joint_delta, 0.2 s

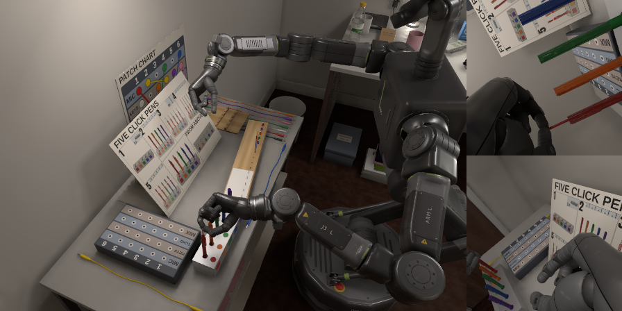R joints 96 9 -74 46 120 -59 28, 629 92 1058, -44 72 -53, 89 42 -17, 4, tips 15 33 124, 16 61 125, 6 43 75, -10 40 66, -21 39 60. L joints 36 71 -33 112 9 -41 -13, 588 446 963, 68 68 -27, -70 71 -1, 0, tips 18 -39 106, 19 -52 108, 7 -44 64, -10 -43 57, -22 -41 52. Torso joints 228. Base. Camera 441 916 1695, 10 -71 -70, -99 -14 0

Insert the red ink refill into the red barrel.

R500500500500500500500501t500500500i500500500m500500500r500500500l500501499 L479490503492471510516501t500497498i500504497m500500500r500500500l501501501
